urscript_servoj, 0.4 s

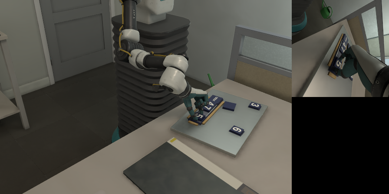R joints 26 28 79 70 -89 -105, 524 -307 783, 40 9 -91, -12 99 4, 20, tips 14 20 124, 15 67 125, 6 44 68, -10 41 60, -21 41 55. Torso joints 327. Base. Camera 1008 -1117 1419, -59 62 -52, 72 69 0
servoj([0.4569, 0.4907, 1.3823, 1.2145, -1.5562, -1.8337])
rq_move(202)
set_thumb([0.014, 0.020, 0.124])
set_index([0.015, 0.067, 0.125])
set_middle([0.006, 0.044, 0.068])
set_ring([-0.010, 0.041, 0.060])
set_little([-0.021, 0.041, 0.055])
set_torso([0.327])
set_base([0.000, 0.000, 0.0000])

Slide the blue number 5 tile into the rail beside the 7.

servoj([0.4668, 0.4862, 1.3750, 1.2122, -1.5747, -1.8374])
rq_move(198)
set_thumb([0.014, 0.018, 0.124])
set_index([0.015, 0.069, 0.125])
set_ring([-0.010, 0.042, 0.060])
set_little([-0.021, 0.040, 0.054])
